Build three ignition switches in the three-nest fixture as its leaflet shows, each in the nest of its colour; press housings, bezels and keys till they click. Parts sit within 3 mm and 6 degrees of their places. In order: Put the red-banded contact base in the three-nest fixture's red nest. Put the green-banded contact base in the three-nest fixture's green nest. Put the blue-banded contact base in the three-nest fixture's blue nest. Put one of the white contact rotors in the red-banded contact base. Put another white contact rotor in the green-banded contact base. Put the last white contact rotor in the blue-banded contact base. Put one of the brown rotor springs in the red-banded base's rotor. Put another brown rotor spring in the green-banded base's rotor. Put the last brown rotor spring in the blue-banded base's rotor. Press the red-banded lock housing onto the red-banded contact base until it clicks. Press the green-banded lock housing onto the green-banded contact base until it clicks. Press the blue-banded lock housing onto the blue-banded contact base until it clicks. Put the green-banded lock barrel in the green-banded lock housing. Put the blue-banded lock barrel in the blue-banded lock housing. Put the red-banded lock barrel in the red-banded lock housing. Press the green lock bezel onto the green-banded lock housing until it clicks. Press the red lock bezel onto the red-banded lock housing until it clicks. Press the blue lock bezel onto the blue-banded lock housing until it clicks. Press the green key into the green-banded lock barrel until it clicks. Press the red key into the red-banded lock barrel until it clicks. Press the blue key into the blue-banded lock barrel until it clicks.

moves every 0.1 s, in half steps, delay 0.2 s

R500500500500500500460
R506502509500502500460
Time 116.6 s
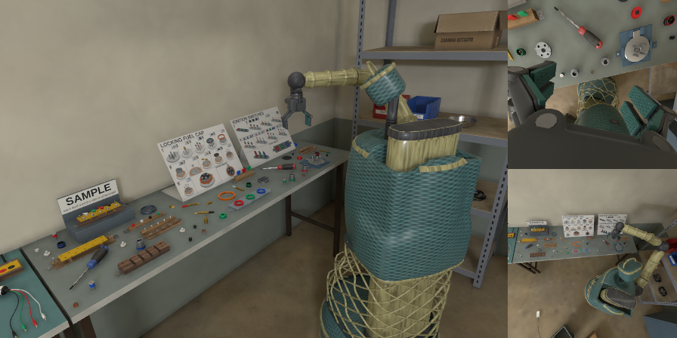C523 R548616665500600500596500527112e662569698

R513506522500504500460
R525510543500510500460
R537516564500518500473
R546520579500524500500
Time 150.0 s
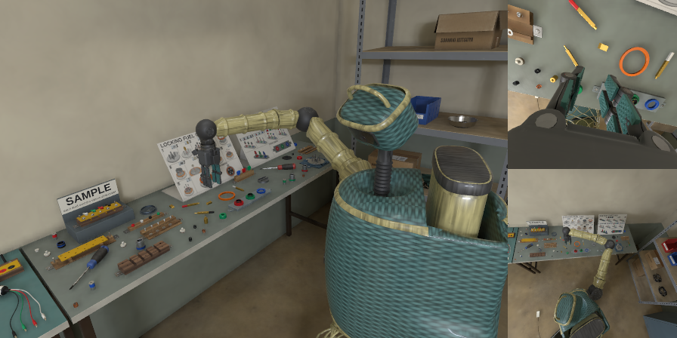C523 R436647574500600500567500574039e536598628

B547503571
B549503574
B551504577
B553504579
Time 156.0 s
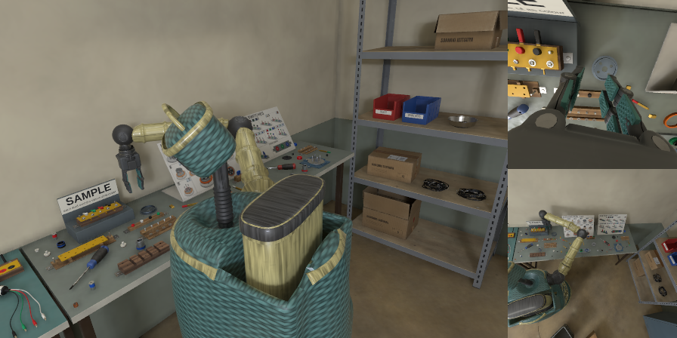C523 R364647579500600500584500554039e480598604

R497500498 B501503474
R497500498 B501503480
B501503487
R497500498 B501503493
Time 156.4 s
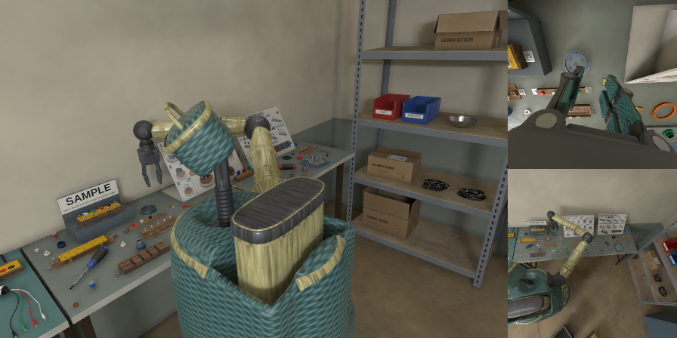C523 R379647591500600500589500545039e498598604

hold
hold
hold
R498496499500500500504 B500500500
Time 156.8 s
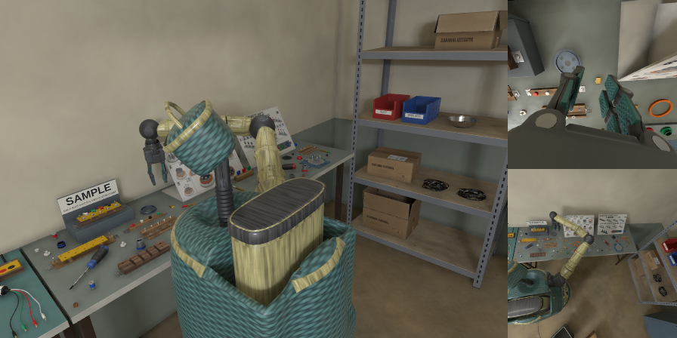C523 R383647593500600500590500543039e502598603

R495484494500502500500
R488470486500504500500
R467462471500508500500
R446462452500514500500
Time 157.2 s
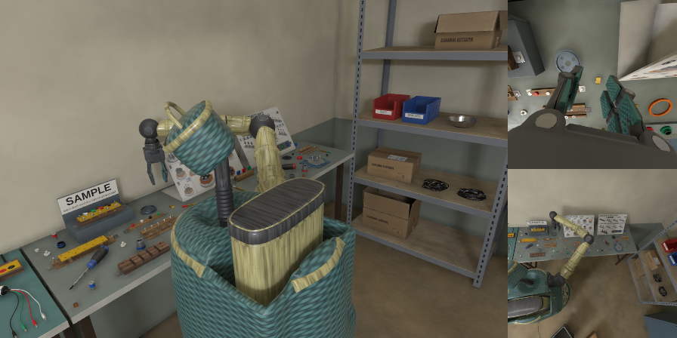C523 R382645593500600500591500542043e501596602

R429468438500518500500
R422478430500520500500
R421488429500522500500
R419492431500524500500
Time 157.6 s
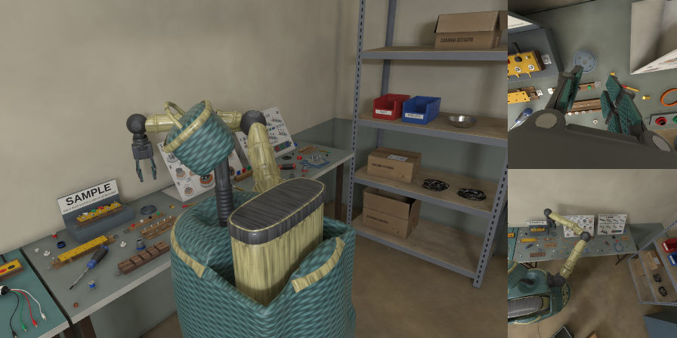C523 R370637582500600500595500532043e485589597

R419496431502526501500
R419498428500526503500
R421500429499528502500
R421502429500528500500
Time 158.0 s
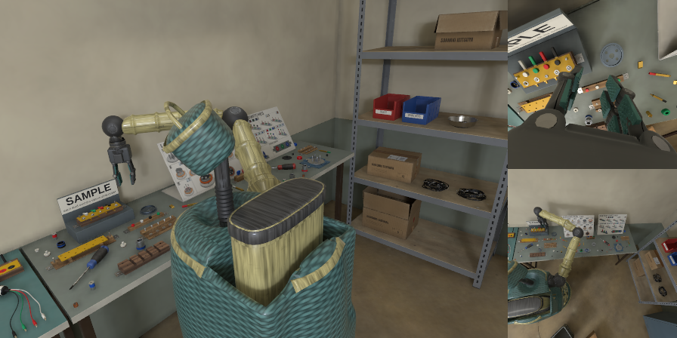C523 R352636566500600501599500513043e466583589

R421504429500528500500
R421504429500528503500
R421508432500528503500
R419512431499528502500
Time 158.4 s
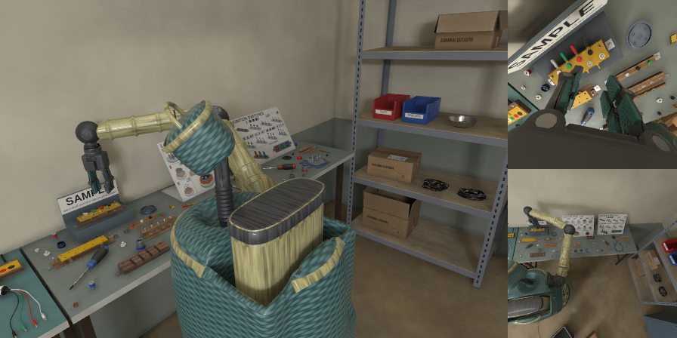C523 R336636552501600500600499494043e452581581

R421520429499526502500
R424526431500524503500
R427538437500522503500
R432552440502520501500
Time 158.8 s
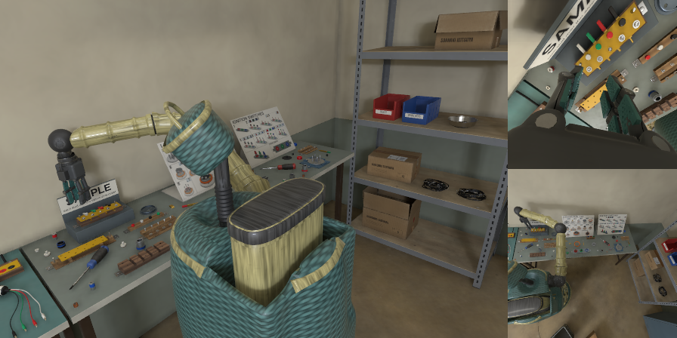C523 R319639536501600500596499473043e434581568

R450562456500516500500
R469564472499512502500
R484554488500508503500
R495540496500504503500
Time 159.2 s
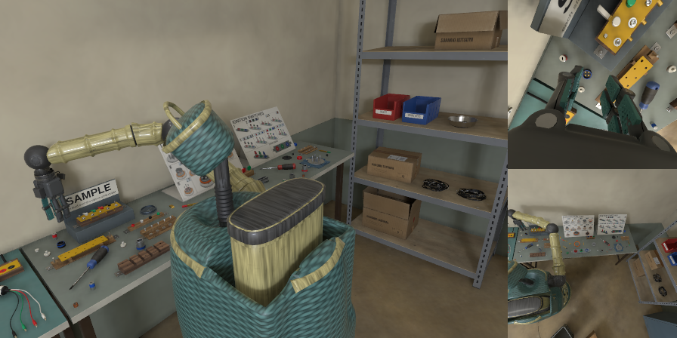C523 R304651523501600500590499457043e417588556

R500526497
R502518501
hold
R500502500
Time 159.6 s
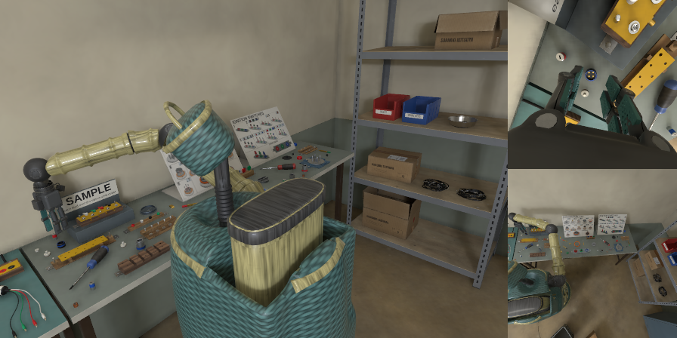C523 R302659522500600500589500455043e416590557

hold
hold
hold
hold
R502500501
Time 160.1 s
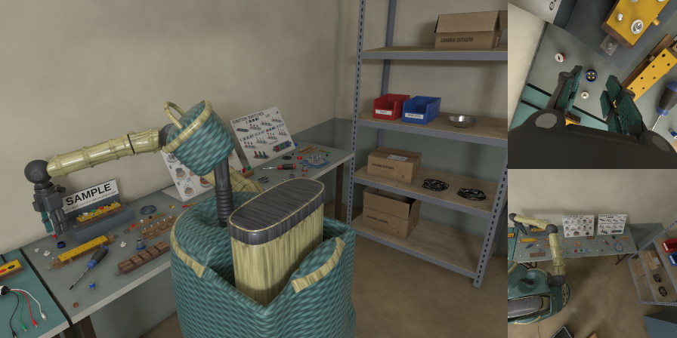C523 R302660522500600500589500455043e416590557

hold
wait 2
R496510495
R493522490
R493538492
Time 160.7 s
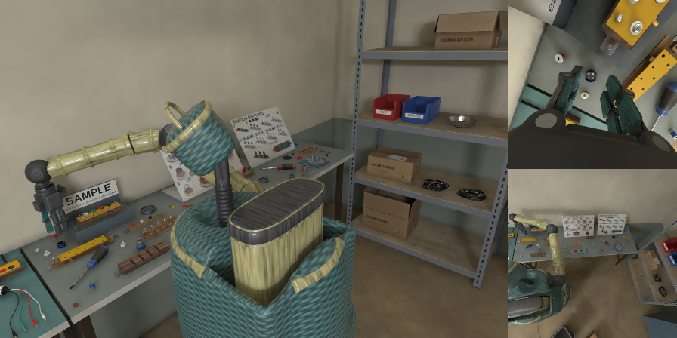C523 R302660522500600500589500455043e416591557

R498548496
R500544500
R500534500
R500524500
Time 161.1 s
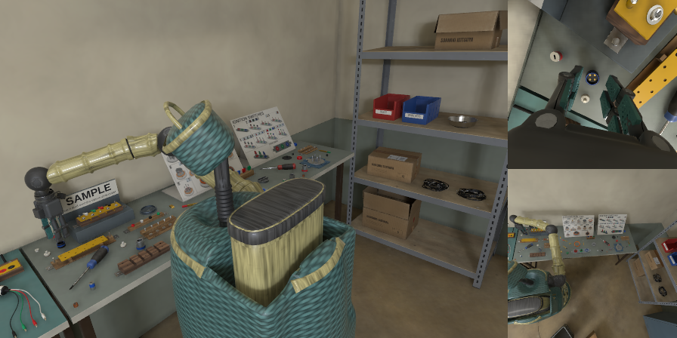C523 R301670521500600500589500455043e414595558

R500518500
hold
hold
hold
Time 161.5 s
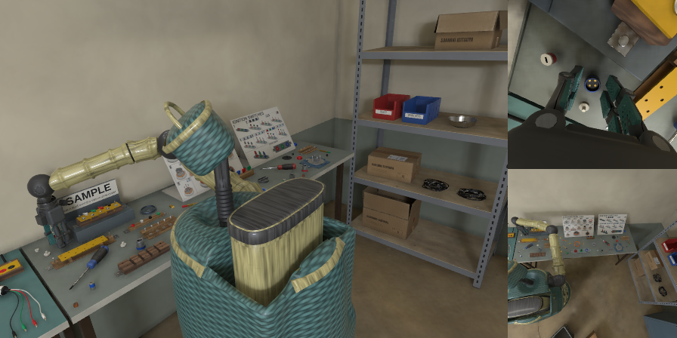C523 R301674521500600500589500455043e413597558

R500500500500500500479
hold
hold
hold
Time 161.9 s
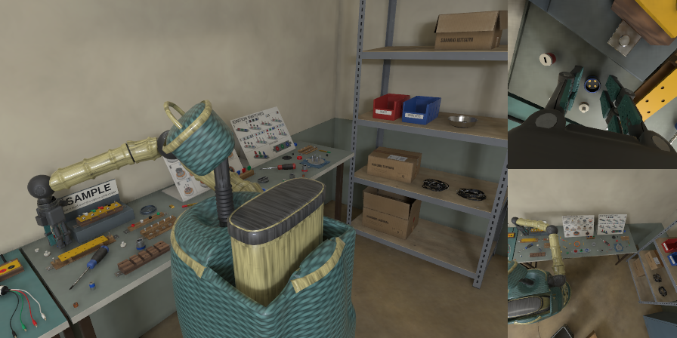C523 R301674521500600500589500455038e413597558

hold
R501500498500500500494
hold
R500500500
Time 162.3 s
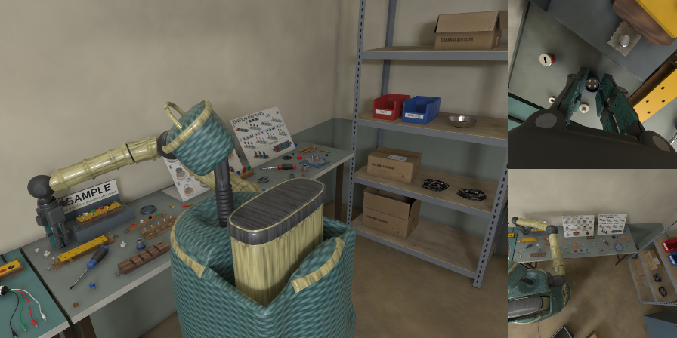C523 R301674521500600500589500455025e413597558

hold
R500490500
R501474498
R502448497
R506426495
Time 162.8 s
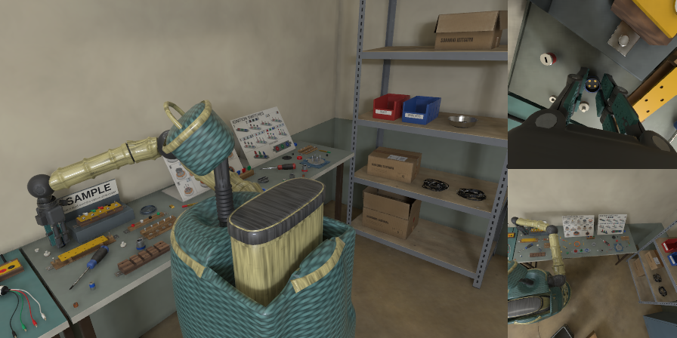C523 R301672521500600500589500455025e414596558

R516412485
R531412471e526444489
R553432462500500497500
R577466460
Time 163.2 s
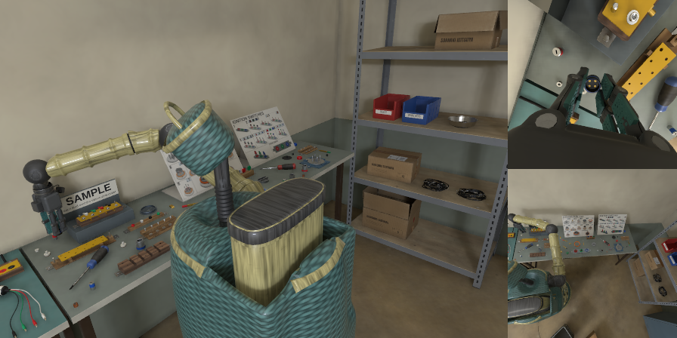C523 R305654517499600500589501455025e418586556

R594490477
R602498506
R604500527
R602502540
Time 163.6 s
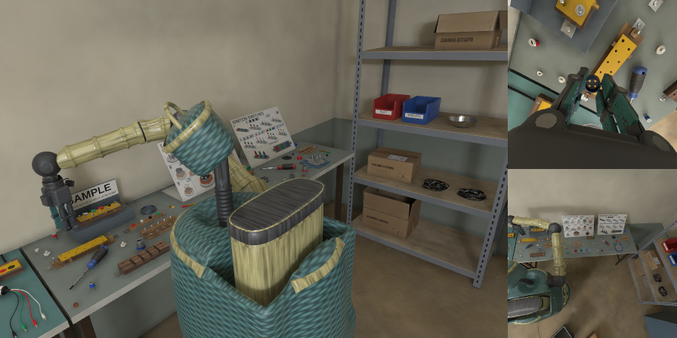C523 R324650513499600501589501455025e432577564

R598500545
R598500550
R597502554
R596500556
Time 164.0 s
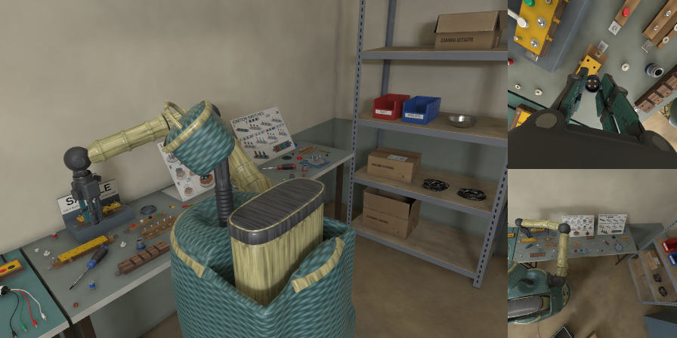C523 R346650522499600500589501455025e452575577

R594500554
R594500554
R595500557
R595500557
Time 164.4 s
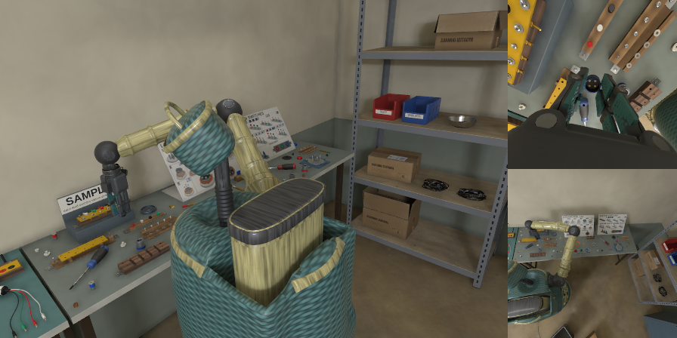C523 R367650534499600500589500455025e474576587

R593502556
R593500556
R596500556
R594500554
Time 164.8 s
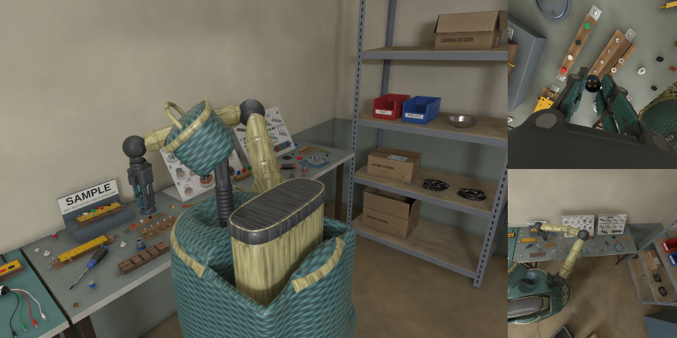C523 R388650547500600500589500455025e497580594

R593500556
R593502556
R593500556
R594500554
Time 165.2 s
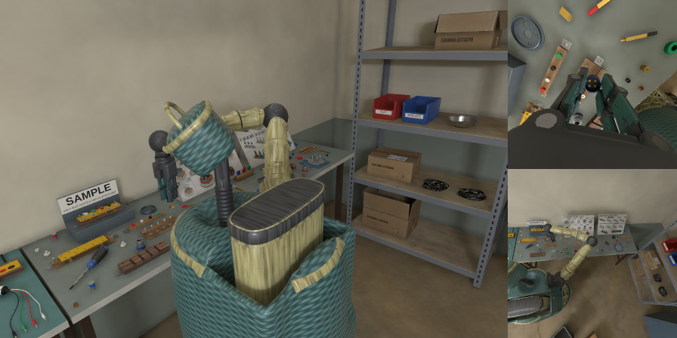C523 R409650559500600500589500455025e522587598

R594500554
R594502554
R595500557
R593500556
